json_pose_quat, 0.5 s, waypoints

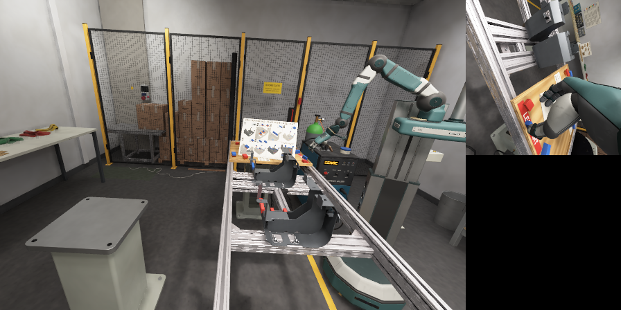R 83 -506 125, -41 -17 -89, 62 -77 -14, 51, tips 15 13 124, 21 79 125, 4 80 126. Base. Camera 1517 -443 517, -84 -42 -34, -47 88 5
{"arm": {"position": [0.083, -0.506, 0.125], "rotation": [0.007, 0.912, 0.340, -0.230], "gripper": 0.051, "thumb": [0.015, 0.013, 0.124], "index": [0.021, 0.079, 0.125], "middle": [0.004, 0.080, 0.126]}, "base": [0.000, 0.000, 0.000]}

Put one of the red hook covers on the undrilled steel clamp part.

{"arm": {"position": [0.083, -0.531, 0.106], "gripper": 0.042, "thumb": [0.015, 0.018, 0.124], "index": [0.021, 0.074, 0.125], "middle": [0.004, 0.075, 0.126]}, "base": [0.000, 0.000, 0.001]}
